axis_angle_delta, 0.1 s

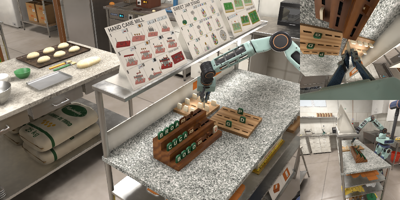R 673 46 187, 29 -42 -86, 84 55 1, 8. Base. Camera -133 1433 1046, 58 -66 -48, -76 -64 -4

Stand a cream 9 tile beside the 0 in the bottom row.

position: -3.8 3.4 -0.4; rotation: 0.00 0.04 -1.00 13.0; gripper: 0.0
base: 0.0 0.0 0.0
